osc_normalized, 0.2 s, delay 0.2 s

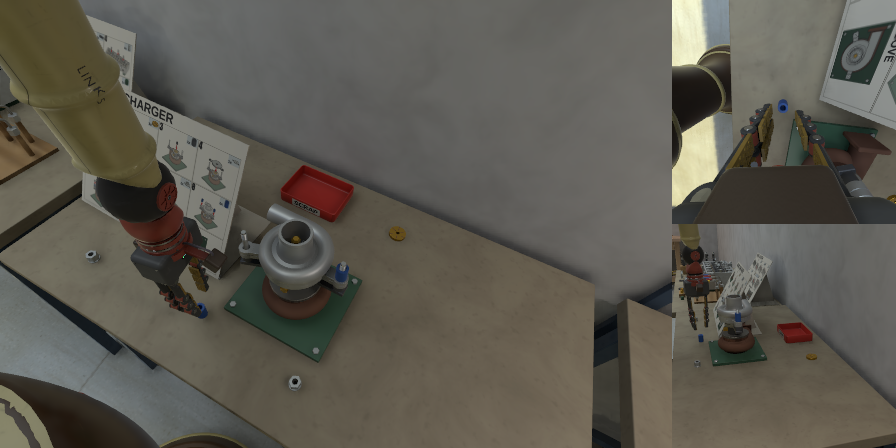R 395 -86 83, 1 0 -100, 97 -25 1, 36. Base. Camera 115 -308 672, 63 -4 -78, 5 -99 9

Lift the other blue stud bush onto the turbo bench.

[0.010, -0.117, 0.274, 0.000, 0.000, 0.000, 0.45, 0.000, 0.000, 0.000]
